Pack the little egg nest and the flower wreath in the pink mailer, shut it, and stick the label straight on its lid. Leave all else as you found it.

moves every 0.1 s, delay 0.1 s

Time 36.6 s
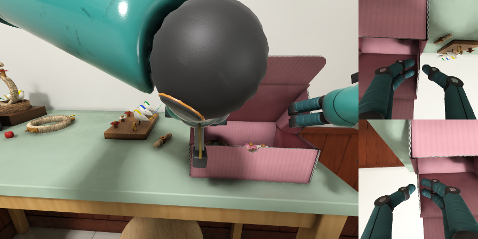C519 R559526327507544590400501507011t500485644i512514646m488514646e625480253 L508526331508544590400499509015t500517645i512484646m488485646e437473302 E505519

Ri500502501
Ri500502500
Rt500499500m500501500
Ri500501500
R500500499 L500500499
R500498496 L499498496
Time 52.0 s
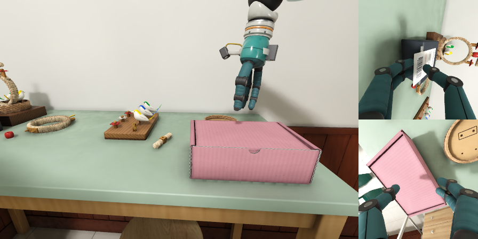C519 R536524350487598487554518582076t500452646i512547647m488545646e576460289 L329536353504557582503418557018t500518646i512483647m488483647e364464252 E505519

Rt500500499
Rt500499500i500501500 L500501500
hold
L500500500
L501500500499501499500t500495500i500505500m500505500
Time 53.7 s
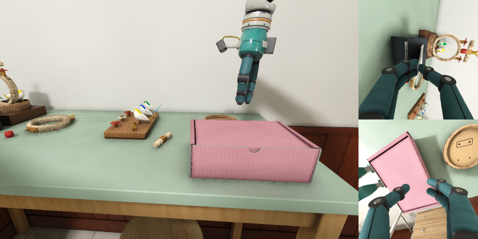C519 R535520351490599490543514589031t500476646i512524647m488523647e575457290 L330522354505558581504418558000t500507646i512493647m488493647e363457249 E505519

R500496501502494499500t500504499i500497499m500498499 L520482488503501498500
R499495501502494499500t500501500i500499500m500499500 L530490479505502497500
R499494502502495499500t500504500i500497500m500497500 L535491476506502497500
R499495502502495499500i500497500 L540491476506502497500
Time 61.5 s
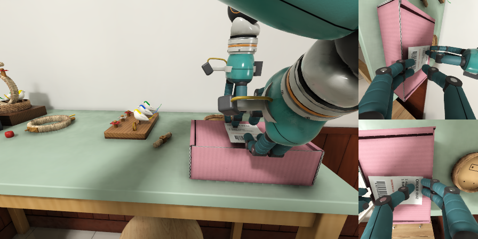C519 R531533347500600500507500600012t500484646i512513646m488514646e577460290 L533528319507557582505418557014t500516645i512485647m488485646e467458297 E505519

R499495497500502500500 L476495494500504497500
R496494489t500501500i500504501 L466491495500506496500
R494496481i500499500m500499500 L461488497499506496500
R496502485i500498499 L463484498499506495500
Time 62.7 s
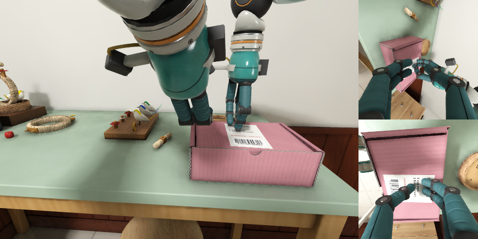C519 R532531340500600500508500600013t500485646i512515647m488515647e583457287 L508514317528557578505418558024t500521645i512480647m488480646e431444298 E505519

R510508499e506500498
R502508500
R500504500
R499500498
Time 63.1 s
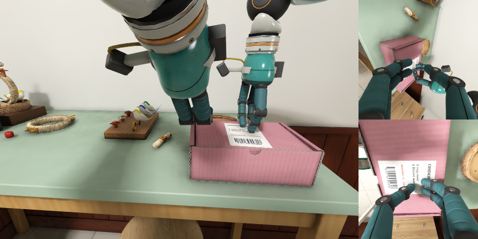C519 R538533340500600500508500600012t500485646i512514646m488514646e587457285 L508514317528557578505419558024t500521645i512480647m488480646e431444298 E505519

R495495495
R482494484
R471497474
R477504479
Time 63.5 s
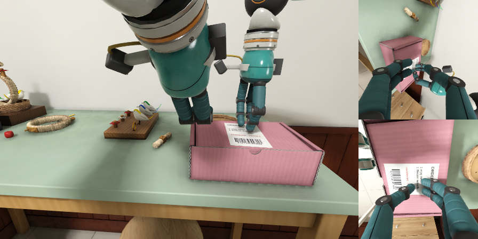C519 R532531335500600500508500600013t500485646i512514647m488515647e587455285 L508514317528557578505418558024t500521645i512480647m488480646e431444298 E505519

R489508491
R497508498
R500504500
R501500498
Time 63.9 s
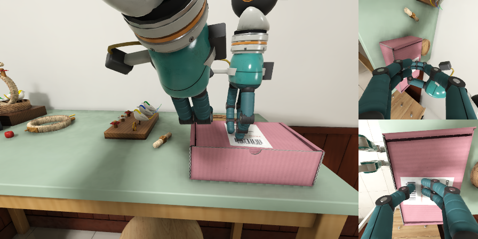C519 R528533331500600500508500600012t500485646i512514646m488514647e586456286 L508514317528557578505418558024t500521645i512480647m488480646e431444298 E505519

R504495496
R515494490
R524496483e525491486
R520504486e519495489
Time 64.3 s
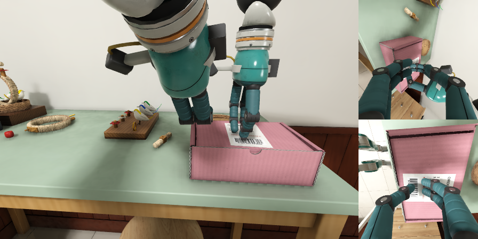C519 R532531327500600500508500600013t500485646i512514647m488515647e592453282 L508514317528557578505418558024t500521645i512480647m488480646e431444298 E505519

R510508493
R503509498 L499502501500500500500
R500505500
R500505500
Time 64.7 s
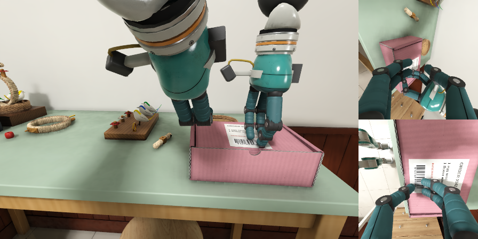C519 R536534325500600500508500600012t500485646i512514646m488514646e595454281 L508514317528556578505418557024t500521645i512480647m488480646e432444298 E505519

Rm500501500
Ri500502500
Rt500499499
R500504500 Lt500505500i500495500m500496500
R500497500i500502501m500501501 Lt500511500i500489500m500489500
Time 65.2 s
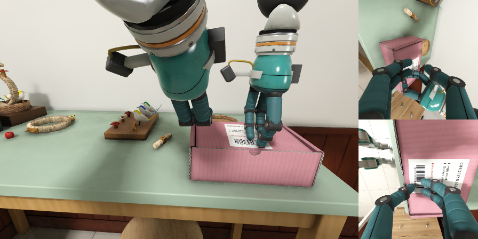C519 R536534325500600500508500600012t500485645i512514646m488514646e595454281 L508514317528556578505418557024t500521645i512480647m488480646e431444298 E505519

R501488500t500494500i500508501m500507501
R505474502t500487501i500515501m500515501
R511465504t500487500
R519461506t500491500i500509500m500509500
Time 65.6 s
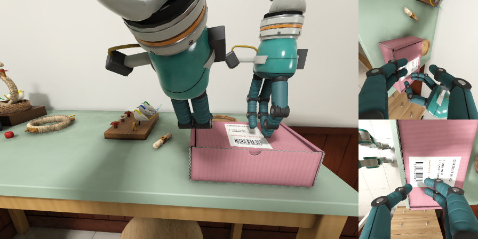C519 R539524326500600500508500600034t500474646i512525647m488525647e597450279 L508514317528556578505418557045t500532645i512470647m488469646e431444298 E505519

R527461507
R532466508e514485486
R532474508e512487487
R520486505e507495493
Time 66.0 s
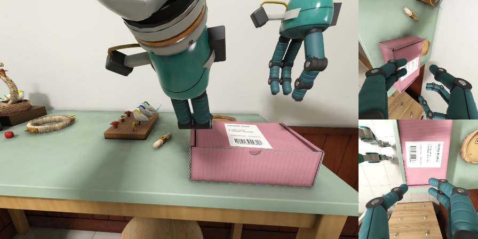C519 R550510328499600500508500600042t500470645i512529647m488529647e601445275 L508514317528556578505418557046t500532645i512469647m488469646e431444298 E505519

hold
R500501500
hold
hold
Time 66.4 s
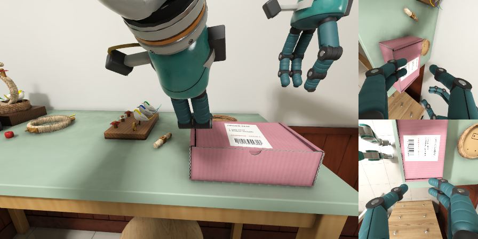C519 R553508329500600500508500600042t500470645i512529647m488529647e603443273 L508514317528556578505418557046t500532645i512469647m488469646e431444298 E505519

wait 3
L500501499
hold
L500500500
hold
hold
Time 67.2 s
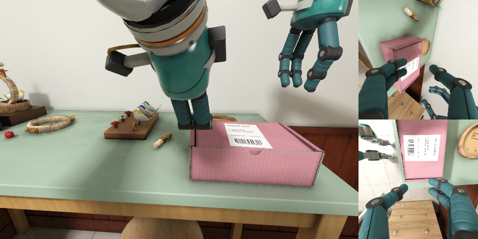C519 R553508329500600500508500600042t500470645i512529647m488529647e603443273 L508514317528556578505418557046t500532645i512469647m488469646e432444298 E505519

hold
hold
hold
hold
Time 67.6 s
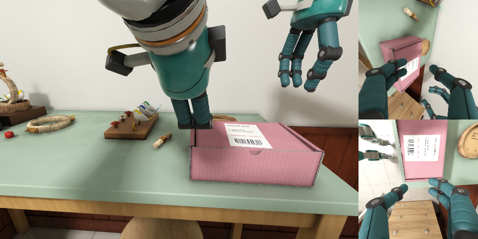C519 R553508329500600500508500600042t500470645i512529647m488529647e603443273 L508514317528556578505418557046t500532645i512469647m488469646e431444298 E505519

hold
hold
hold
hold
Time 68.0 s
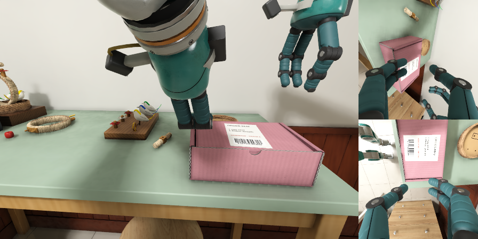C519 R553508329500600500508500600042t500470645i512529647m488529647e603443273 L508514317528556578505418557046t500532645i512469647m488469646e431444298 E505519

done
